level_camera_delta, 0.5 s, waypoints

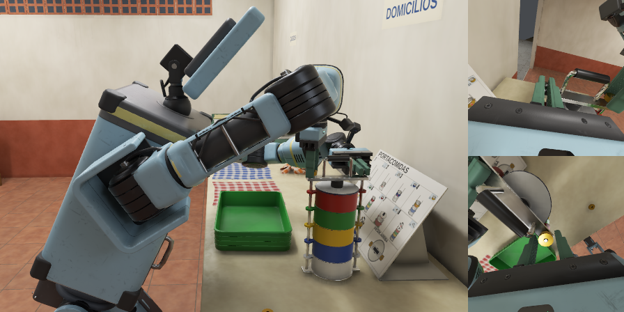R 204 284 930, 0 100 0, -41 -1 -91, 35. L 342 285 938, 7 8 -99, -100 0 -7, 7. Base. Camera 580, 0 25 97, 100 0 0

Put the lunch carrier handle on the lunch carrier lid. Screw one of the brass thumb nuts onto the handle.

R500500500501373500500 L501500500500500500497 B500500500
